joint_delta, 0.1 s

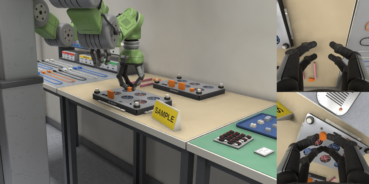R joints -33 -53 91 63 42 -123 -45, 343 -28 96, 3 2 -100, -50 87 0, 13, tips 18 -14 146, 18 15 146, -18 5 145, -18 -4 146. L joints 22 -14 61 68 115 153 3, 453 348 131, 0 0 -100, 1 100 0, 30, tips 19 23 147, 18 -23 147, -18 -23 147, -18 23 147. Torso joints 751. Base. Camera -400 -909 382, 64 72 -26, 75 -66 1

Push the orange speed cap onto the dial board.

R504527445514489520484487t500523488i500467481m500470479r500532477 L500491527481503496504501t500500500i500500500m500500500r500500500 T495
